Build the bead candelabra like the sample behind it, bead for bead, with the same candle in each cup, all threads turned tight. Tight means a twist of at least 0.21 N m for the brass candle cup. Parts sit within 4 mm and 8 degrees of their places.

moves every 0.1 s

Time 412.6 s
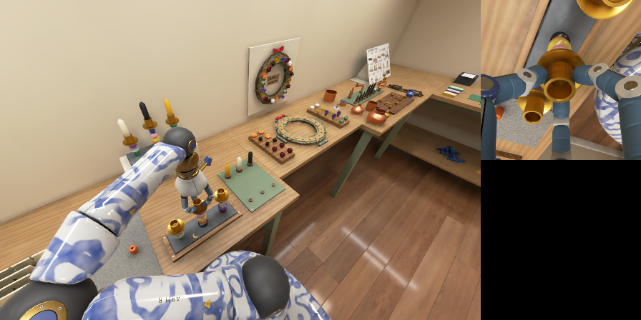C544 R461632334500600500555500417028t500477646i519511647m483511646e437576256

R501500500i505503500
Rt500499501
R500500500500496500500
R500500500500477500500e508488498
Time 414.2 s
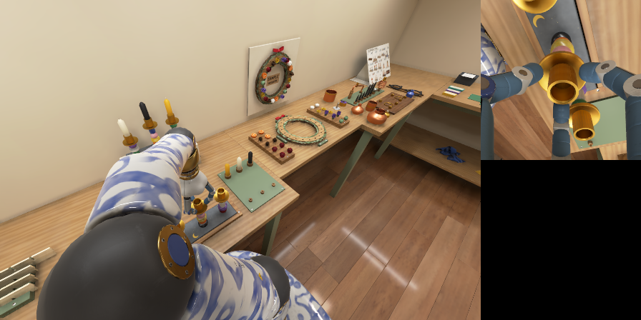C544 R461633334501600500511500599040t500472646i524514646m476514646e477541259

R500499500500445500500
R500500500500444500500e531489515
R500500501500445500500
R500500501500445500500
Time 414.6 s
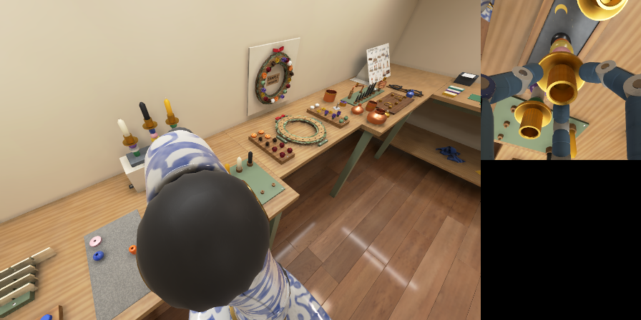C544 R461632334500600500442500582040t500472646i524514646m476514646e491536265

R500500500500444500500
R500500499500445500500e510498506
R500499500501444500500
R500499500501445500500
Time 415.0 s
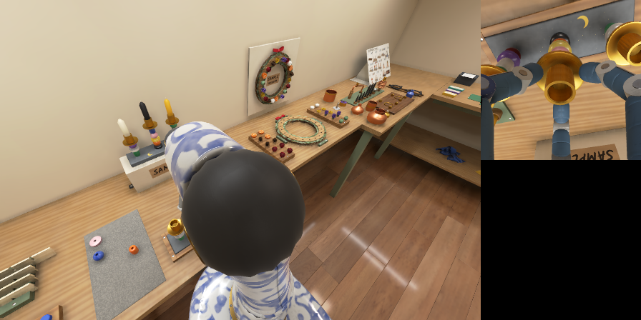C544 R461632334499600500401499512040t500472646i524514646m476514646e497535269

R500500500500444499500
R500500500500444499500
R500500500500445500500
R500499500500443500500
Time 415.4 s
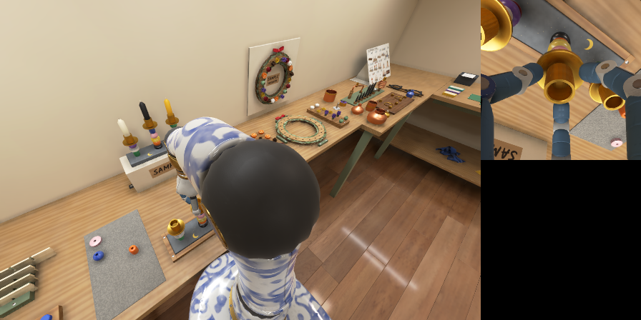C544 R461632334499600499432499427040t500472646i524514646m476514646e500534272

R500499500501444500500
R500500500501444500500
R500500500500448500500
R500500500500467499500
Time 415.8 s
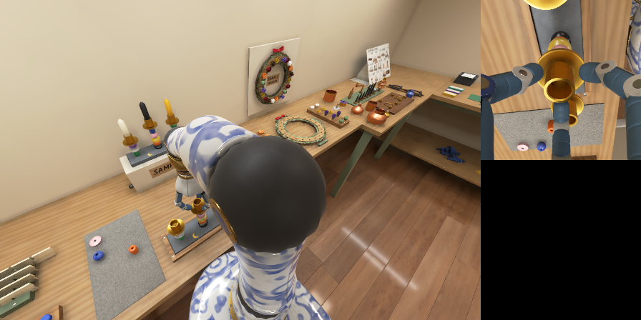C544 R461632334500600500498500400040t500472646i524514646m476514646e501534273

hold
hold
hold
hold
R501500501t500502500i498499500m501499500
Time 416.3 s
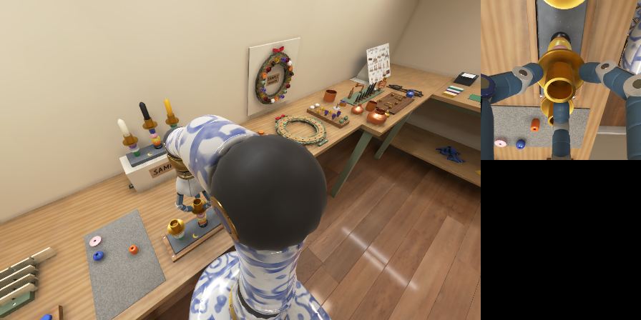C544 R461632334500600500517500401040t500472646i524514646m476514646e502534273

Rt500504500i496498500m503498500
Rt500504500
R500499500t500504500i496498500m503498500
Rt500504500i496498500m503498500
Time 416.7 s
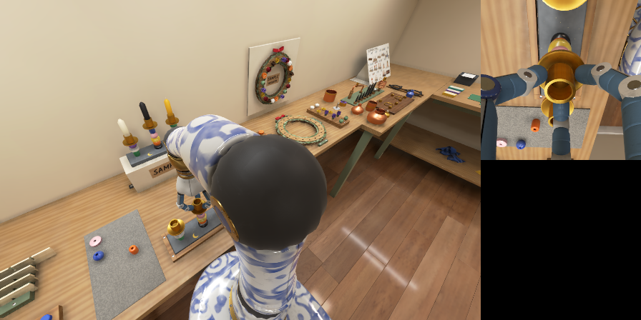C544 R461632334500600500517500401031t500477646i520512646m479512646e502534273

Rt500504500i496497500m503498500
Rt500504500i496497500m503498500
Rt500499500i496497500m503498500
Rt500505498i494496497m506496498
Rt500518491i480488487m520488488
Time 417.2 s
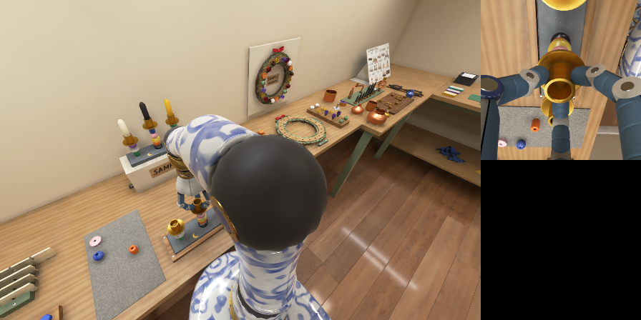C544 R461632334500600500517500401025t500478647i517510647m482510647e502534273

Rt500528484i468482475m531482476
Rt500531481i465480471m535480472
R500499500500503500500i466480472m534481473
R500499500500522501500t500524487i472483479m529484480e496500497
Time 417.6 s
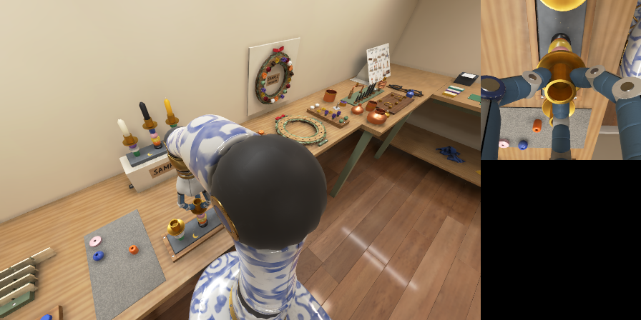C544 R461632334500600500511500401021t500481646i516509646m484510645e502534273

R500499499500542501500t500520489i475485483m524486484
R500500499500552500500t500522488i473484481m526484482
R500500500499553500500t500525486i470483478m528482479
R500500500499554500500t500528483i467482474m532480475e496501497
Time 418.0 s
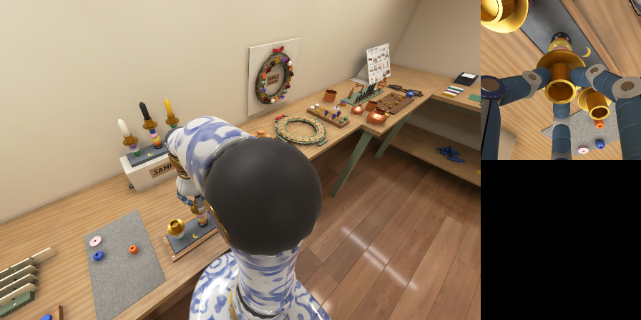C544 R461633334500600500439499421021t500481646i516509646m484510645e500534272

R500500500500553500500t500529482i465481472m533479473
R500500500500554500500
R500500500500554501500
R500500500500554501500
